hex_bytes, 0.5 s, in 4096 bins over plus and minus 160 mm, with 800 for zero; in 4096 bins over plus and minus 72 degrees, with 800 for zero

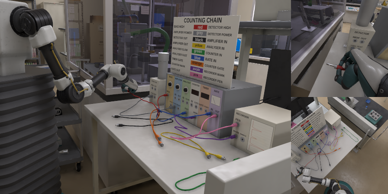R -95 392 1484, -22 85 48, 91 1 40, 2, tips 18 34 106, 18 57 108, 7 45 63, -10 43 56, -22 42 51. Base. Camera 1266, 1 27 96, 100 -3 0

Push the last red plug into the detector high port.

8008BD74F78785EA7CFFF7FF7EF80380081280E800800800800800800800800800800800800
